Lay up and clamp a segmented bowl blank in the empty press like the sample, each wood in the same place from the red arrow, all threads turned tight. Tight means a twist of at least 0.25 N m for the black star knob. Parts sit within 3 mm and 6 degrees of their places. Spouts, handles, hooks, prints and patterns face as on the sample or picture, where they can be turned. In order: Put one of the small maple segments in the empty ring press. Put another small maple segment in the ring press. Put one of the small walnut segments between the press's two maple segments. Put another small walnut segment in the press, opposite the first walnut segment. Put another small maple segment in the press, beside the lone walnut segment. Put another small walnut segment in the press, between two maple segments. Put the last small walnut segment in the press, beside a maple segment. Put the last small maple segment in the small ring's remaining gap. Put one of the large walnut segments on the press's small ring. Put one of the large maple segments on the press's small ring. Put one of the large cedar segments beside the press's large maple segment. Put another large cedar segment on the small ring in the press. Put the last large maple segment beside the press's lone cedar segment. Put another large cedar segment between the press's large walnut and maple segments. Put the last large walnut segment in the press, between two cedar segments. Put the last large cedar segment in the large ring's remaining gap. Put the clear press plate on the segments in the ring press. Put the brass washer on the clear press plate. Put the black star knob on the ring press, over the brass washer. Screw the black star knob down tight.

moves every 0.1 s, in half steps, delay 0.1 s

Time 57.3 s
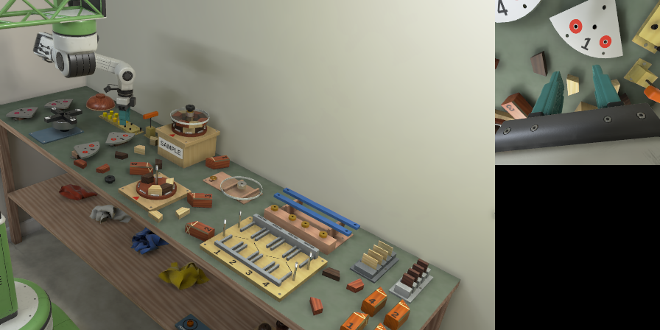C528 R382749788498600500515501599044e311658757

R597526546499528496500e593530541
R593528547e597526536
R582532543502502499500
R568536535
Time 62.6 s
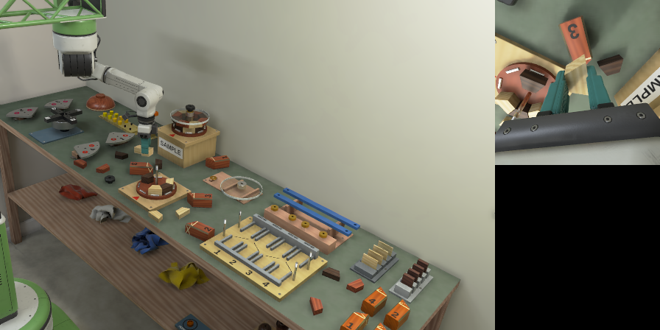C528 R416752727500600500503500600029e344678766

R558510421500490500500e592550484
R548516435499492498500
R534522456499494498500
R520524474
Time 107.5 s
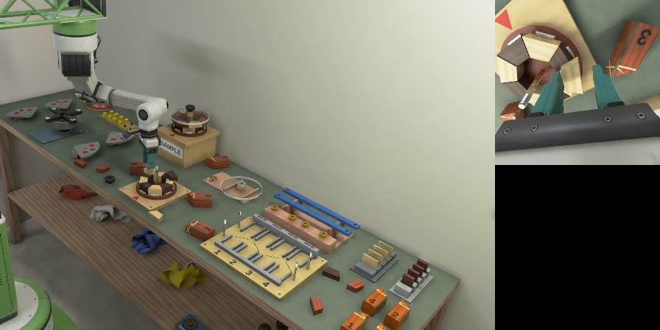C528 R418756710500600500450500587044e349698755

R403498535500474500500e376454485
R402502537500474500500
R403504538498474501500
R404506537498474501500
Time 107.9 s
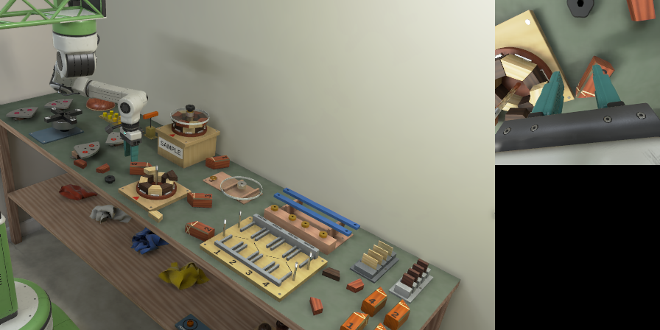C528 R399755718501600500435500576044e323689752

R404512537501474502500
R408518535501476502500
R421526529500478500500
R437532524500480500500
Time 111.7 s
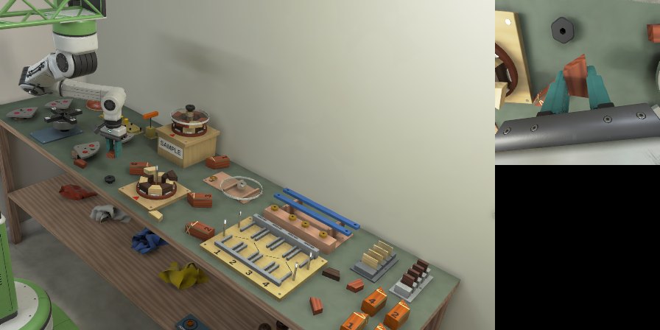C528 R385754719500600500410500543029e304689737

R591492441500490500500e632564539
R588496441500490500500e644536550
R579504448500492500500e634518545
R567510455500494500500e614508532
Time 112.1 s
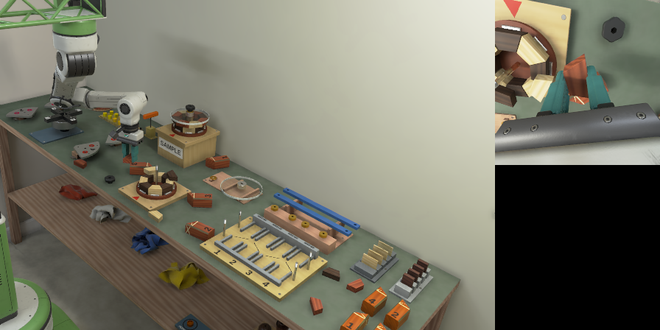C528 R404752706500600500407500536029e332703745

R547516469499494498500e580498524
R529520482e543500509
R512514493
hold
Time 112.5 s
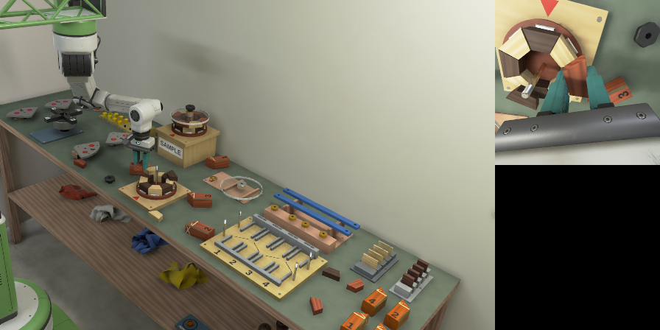C528 R415754700500600500405500532029e350704750

hold
hold
R500510500
R500522500
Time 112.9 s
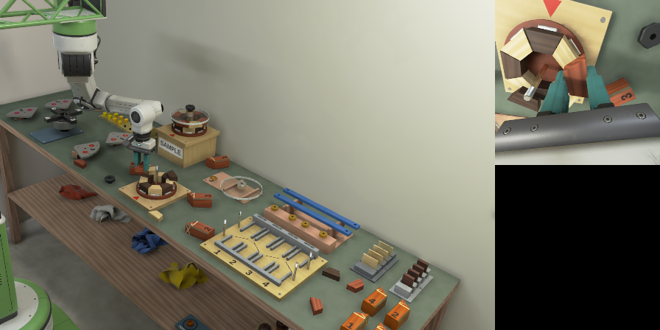C528 R416756699500600500405500532029e350705750

R503528500
R502530499
R503524498
R502516499500500500515
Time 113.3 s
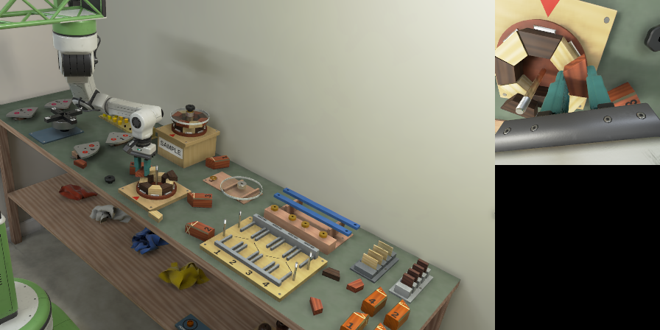C528 R416762699500600500405500532029e349706749

R502508499
hold
hold
hold
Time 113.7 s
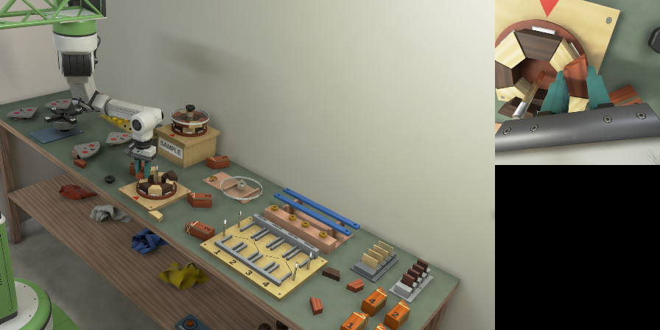C528 R416764699500600500405500532029e349706749

hold
R500500500
hold
hold
hold
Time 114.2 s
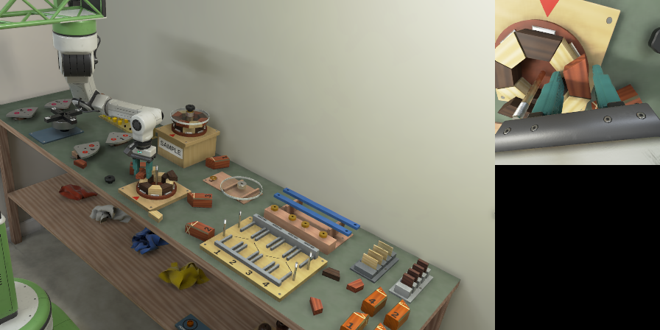C528 R416764699500600500405500532044e349706749

Re495508491
Re483524472
Re475536456
Re473538450
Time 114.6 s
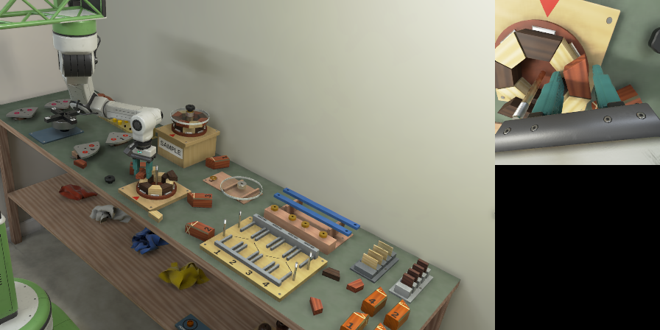C528 R416764699500600500405500532044e348708746

Re476536447
R500490500501500502493e482534451
R500472500e493524465
R486458511500514500500e490494503
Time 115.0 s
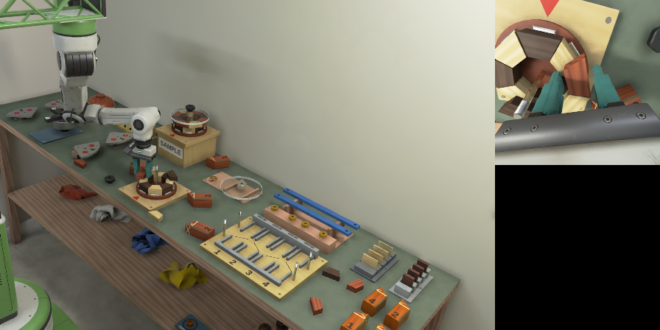C528 R416762699500600500405500532044e342716736

R459454535500540500500e464452548
R433464558500558500500
R419482569500566500500
R413496571500570500500
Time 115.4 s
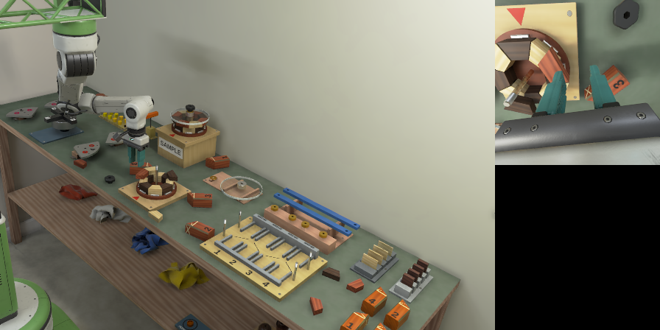C528 R406754708500600500420500560037e335708743

R408502570500570500500
R403502564498570501500
R399502556498570501500
R396504549500572500500
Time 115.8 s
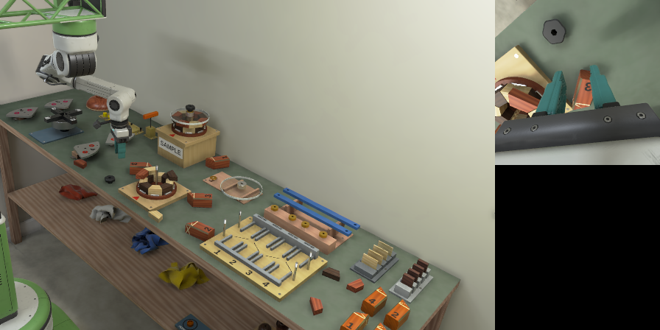C528 R386754722500600500460500592037e314679752

R393504541500572500500e431370483
R392504534500570500500e430390463
R390508528500570500500e430414443
R396516523500568500500e436438438
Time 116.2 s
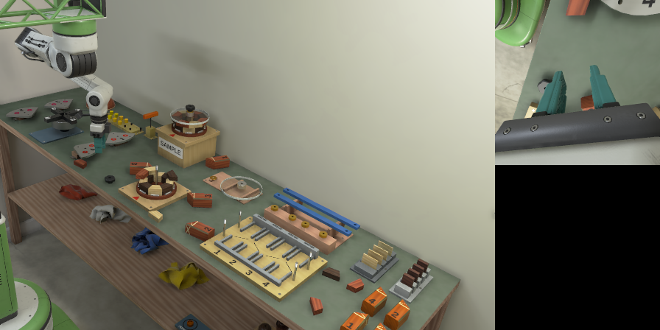C528 R367755729500600500504500600037e299653748

R410528518500562500500
R434536513500550500500
R463538508501536502500e467530458
R485530504501522502500e463552450
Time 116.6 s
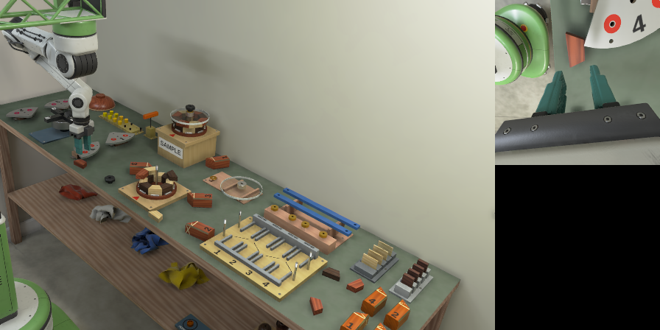C528 R347762734500600500550500587037e291642741

R494514499500510500500e481528472
hold
hold
R502498499
hold
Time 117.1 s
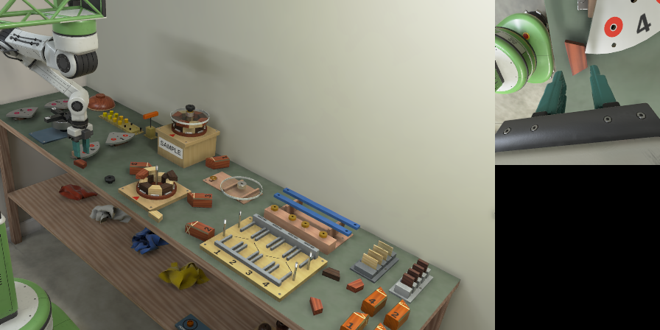C528 R345765734500600500556500583037e286648734

hold
R502500499
hold
R503500500
hold
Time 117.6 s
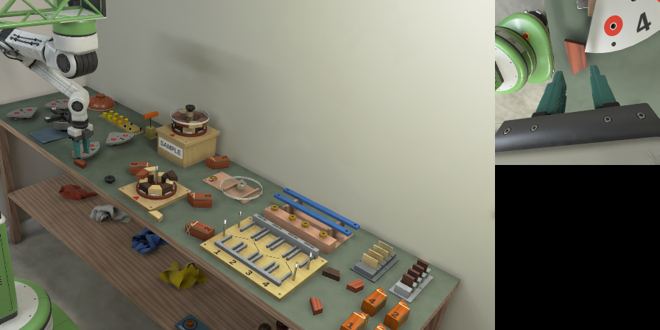C528 R346765734500600500556500583037e286648734

R500500500
hold
R500502500
R500516500e494526487
R502532499e489554470
R503546500e484572457
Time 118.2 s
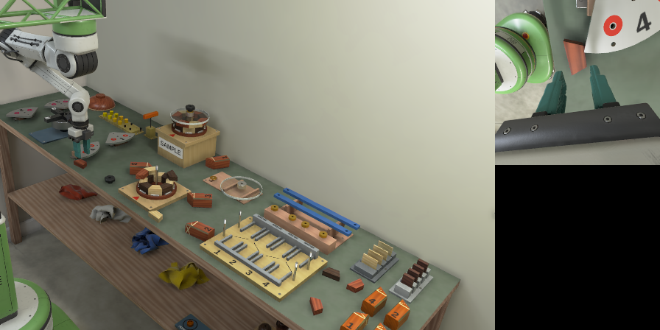C528 R346766734500600500556500583037e286650733

R501552502e486578450
R500546500e493568455
R500532500e498544471
R502516499e500522487
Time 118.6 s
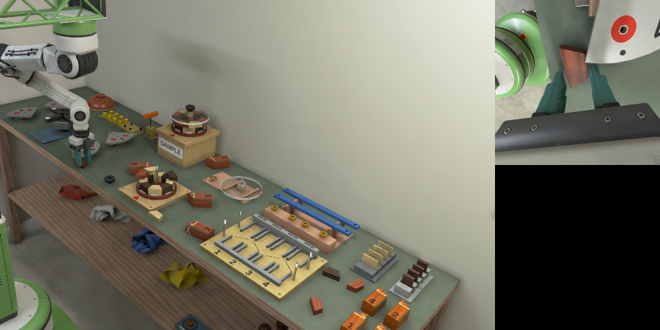C528 R346776734500600500556500583037e283665724

hold
hold
R500498500500500500476
R500500500
hold
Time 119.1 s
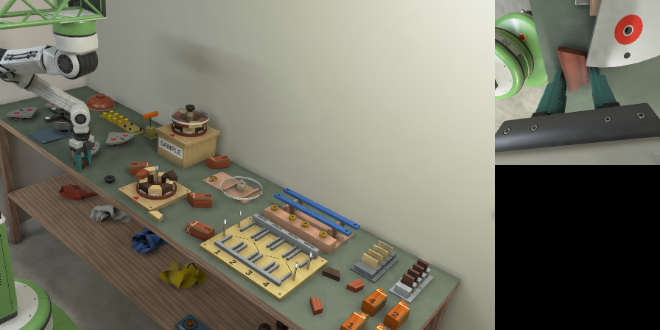C528 R347778734500600500556500583037e283668722

hold
R500500500
hold
hold
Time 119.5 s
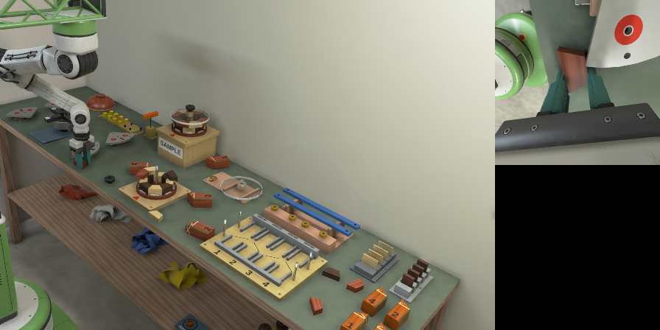C528 R346778734500600500556500583029e283668722

hold
R506490485
R514476469
R521448466
R528422471498498501500
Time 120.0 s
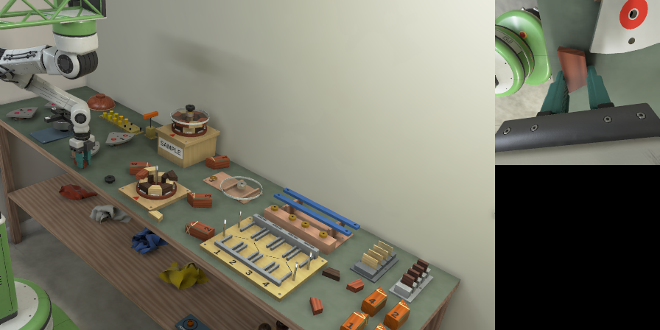C528 R348775730500600500556500583029e282667721

R539410482498496501500e500476510
R554414488500494500500
R574430490500494500500
R591450490500492500500
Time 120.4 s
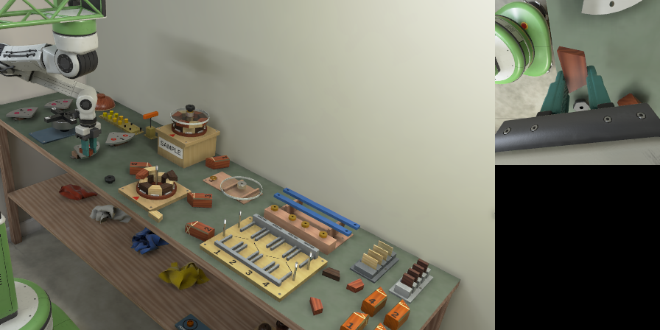C528 R358757726500600500553500585029e282663723

R604464490500492500500
R607474487500494500500
R606478483500494500500
R605480476500494500500e612588555
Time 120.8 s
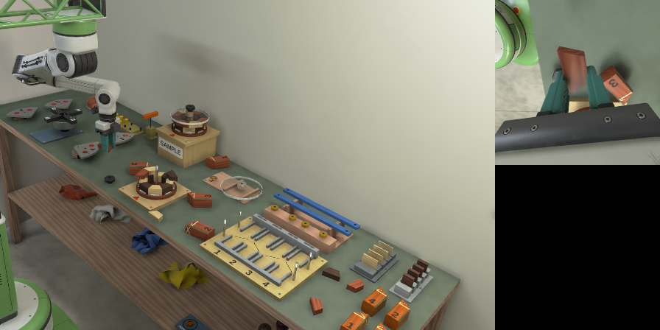C528 R379750724500600500549500587029e296676737

R601480464500492500500
R597480455500492500500e630562548
R589480445502494499500e643526563
R583480434502494499500e657502567
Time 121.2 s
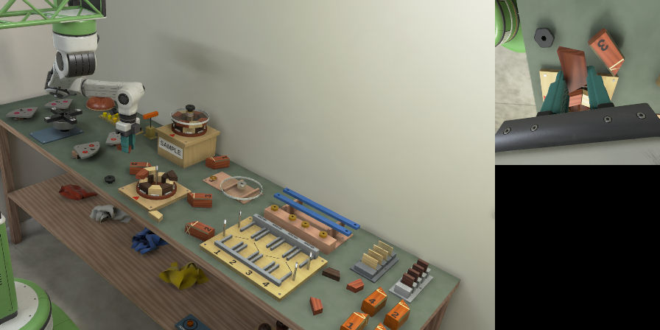C528 R398746717499600500544500590029e322693749

R573480422500494500500e667492557
R566480415500494500500e672486541
R560484412499492498500e671482521
R558492409499492498500e671476503
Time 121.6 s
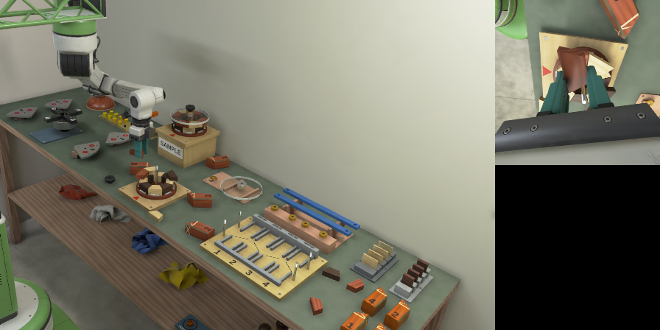C528 R416741699499600501539500592029e357692760

R556510410499494498500e651492478
R551530416500494500500e612524455
R537550438500494500500e562540456
R523560461499494498500
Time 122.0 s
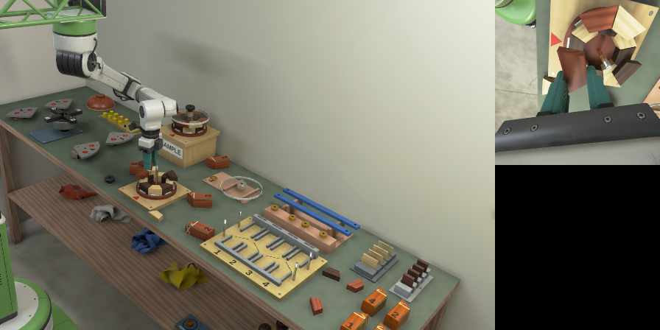C528 R426744683499600501535500594029e389692756

R511554481
R504540492
R500522500500498500500
hold
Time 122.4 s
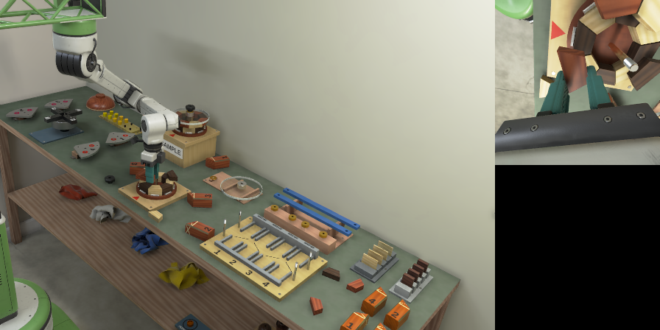C528 R429755677500600500532500595029e391698751

R500500500500500500500
hold
hold
R501516504
R502532506
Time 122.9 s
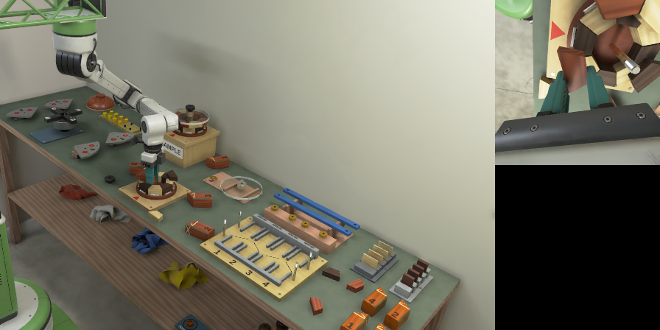C528 R429756677500600500532500595029e391698751

R501536504
R500530500500500500515
R500518500
R500506500
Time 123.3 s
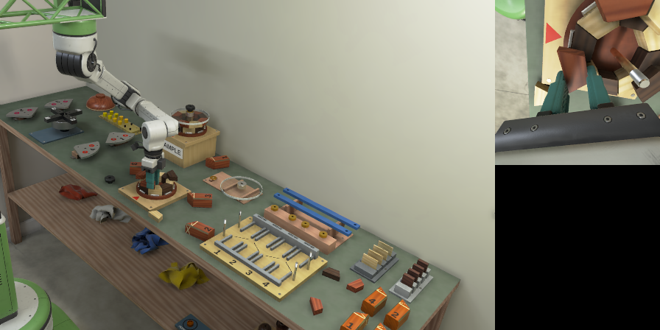C528 R430763678500600500532500595029e389700750

hold
R500500500
hold
hold
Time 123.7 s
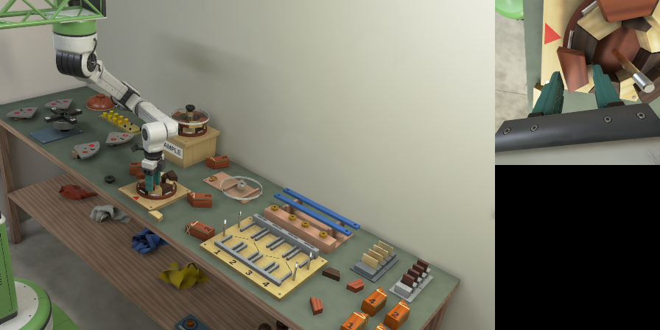C528 R430764678500600500532500595044e389700750

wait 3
R497500500
hold
hold
R500498500
hold
hold
R500482500
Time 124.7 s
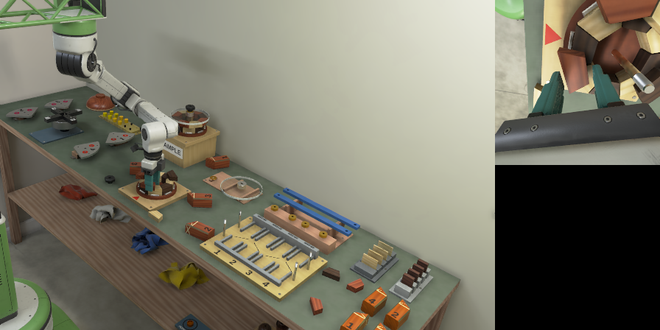C528 R429763678500600500532500595044e389700750

R501462494500502500500
R510454467500516500500
R519462434500530500500
R527482408500536500500
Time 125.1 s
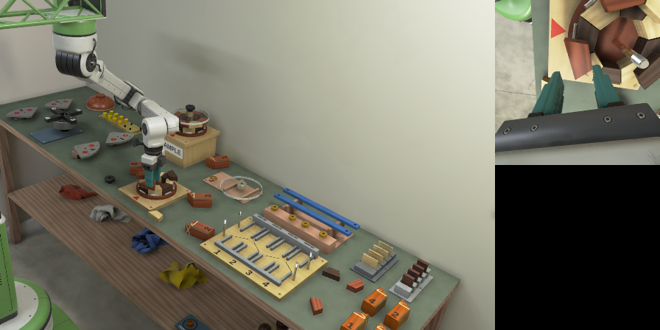C528 R431756674500600500539500592044e393699750

R529504401500538500500e597510426
R525526409500536500500
R522540427500532500500
R513542455499524498500
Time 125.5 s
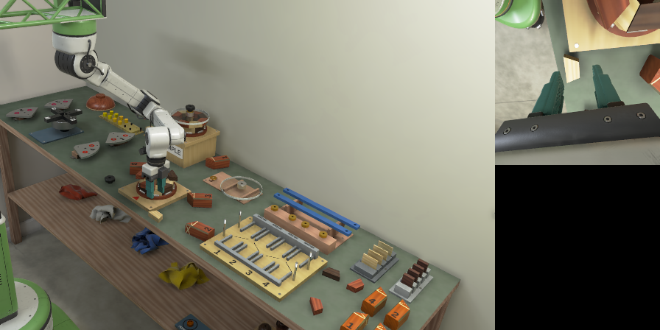C528 R436758654499600500562500578044e412701735

R507536479499516498500
R501522494499508498500
hold
R500500500500500500500
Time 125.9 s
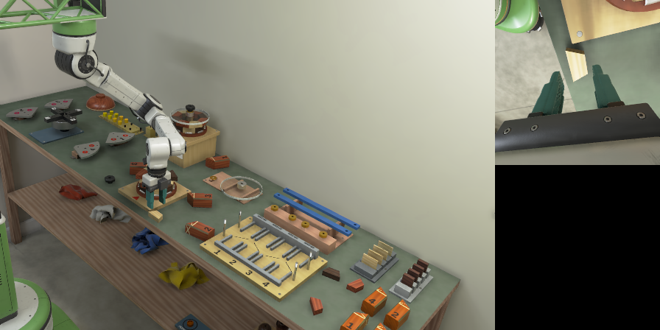C528 R438765650500600500570500572044e415703730

hold
hold
R500516500
R500534500500498500500
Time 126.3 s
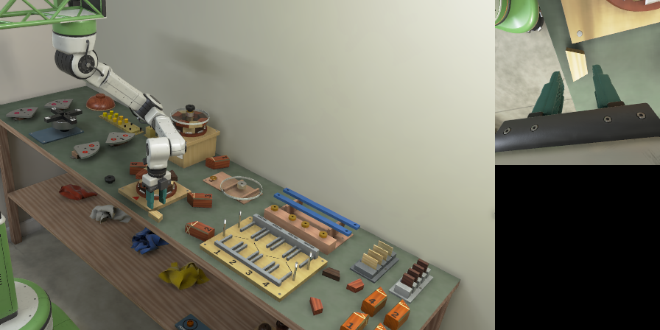C528 R438765650500600500570500572044e415703730

R502548499
R502552499500498500500
R500546500
R500532500
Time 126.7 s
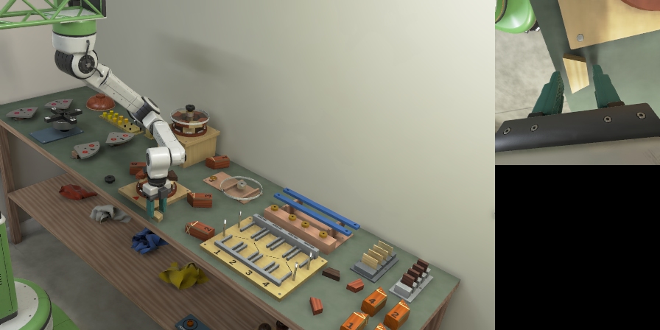C528 R438775650500600500569500572044e413706728

R500516500
R500504500
hold
R500498500500500500476
hold
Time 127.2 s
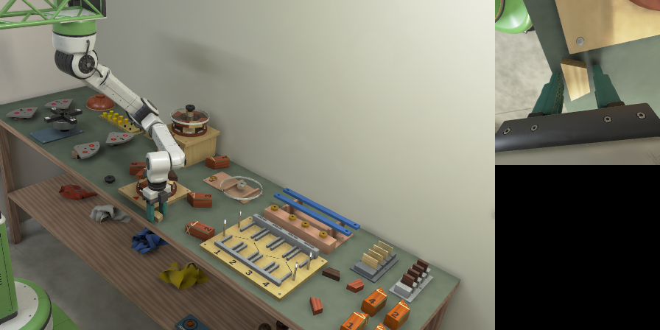C528 R438778650500600500569500572044e412707728

R500500500
hold
hold
hold
hold
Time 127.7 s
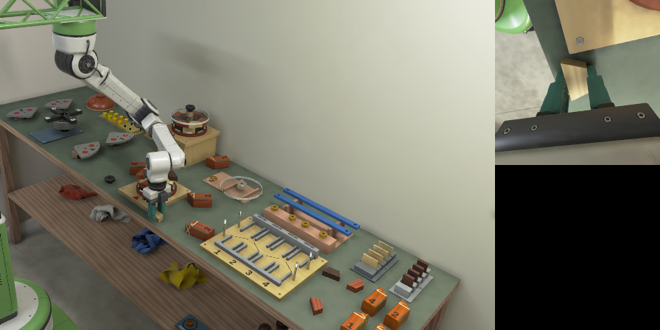C528 R438778650500600500569500572029e412707728

hold
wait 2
R500486500
R500468500500496500500
R500446503500476500500e502492509
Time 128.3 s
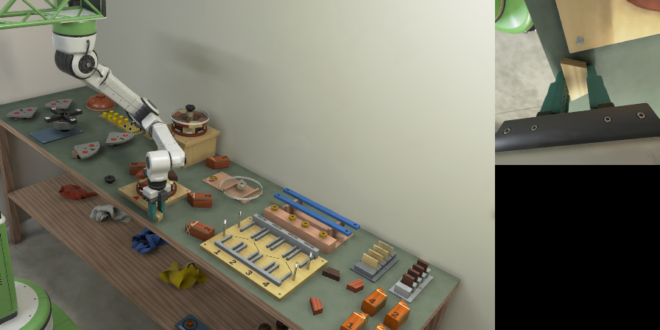C528 R438776650500600500569500573029e412707728

R501428507500456500500
R499422518500442500500
R498424530500438500500
R500436548500436500500e475492533
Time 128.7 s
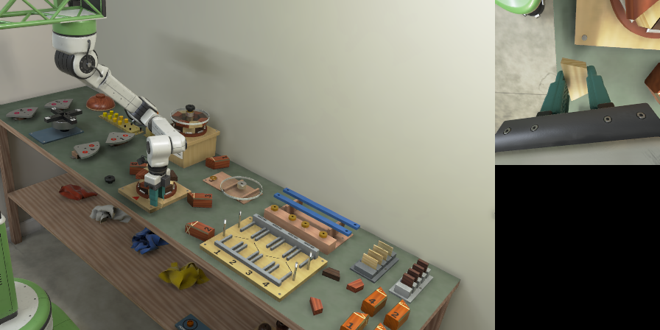C528 R438762653500600500541500591029e410707730

R501450563500434500500e480472549
R501466576501434502500e474460561
R499482580501436502500e455474556
R501496576500440500500e438494544
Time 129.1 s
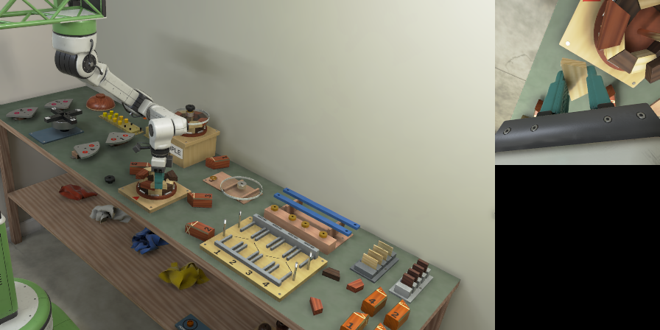C528 R438752667500600500494500600029e404702740

R501506566500448500500
R500516546500460500500
R500522526501472502500
R500514510503484500500
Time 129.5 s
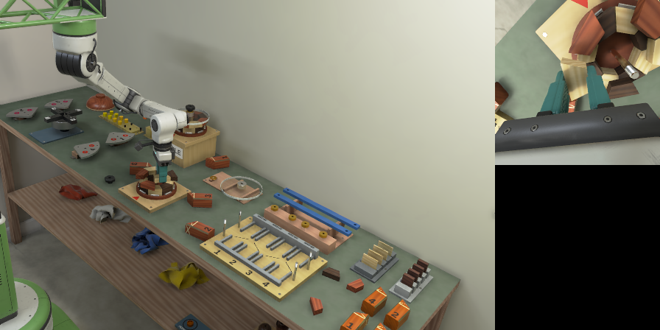C528 R438754679500600499460500592029e392703747

R500504503
hold
hold
hold
R500510500
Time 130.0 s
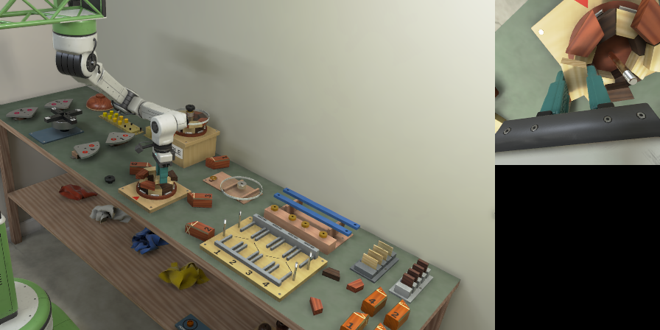C528 R438755680500600501456499590029e390704746

R500522500497500500500
R498530501
R497530502500500500500
R497524502
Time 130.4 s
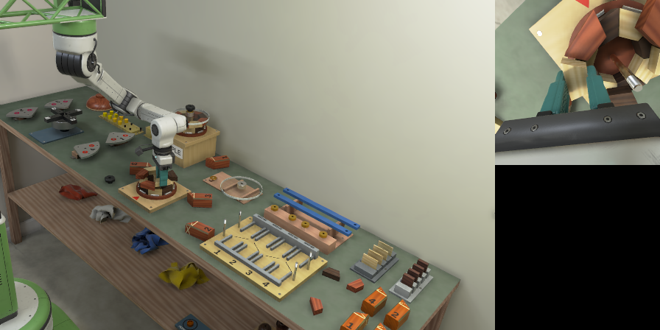C528 R438759680500600499456500590029e388705746

R497516502500500500515
R500508503
hold
R500500500
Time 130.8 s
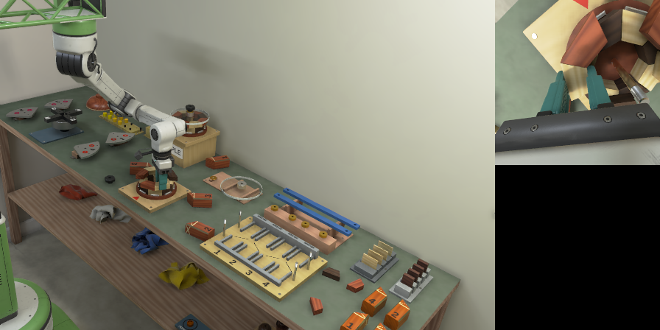C528 R438763680500600500456500590029e387706746

hold
hold
hold
hold
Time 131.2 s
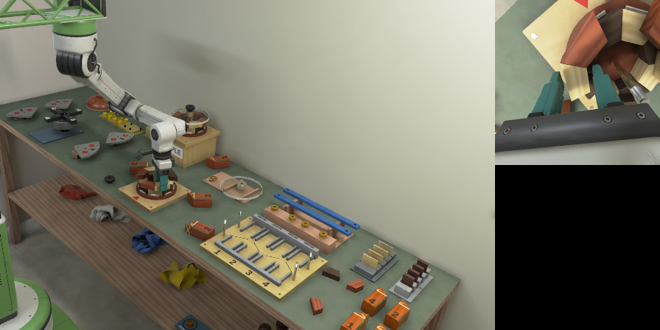C528 R438763680500600500456500590044e387706746

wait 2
R500486500
R500466500
R500442500e517482509
R500426500e535462518
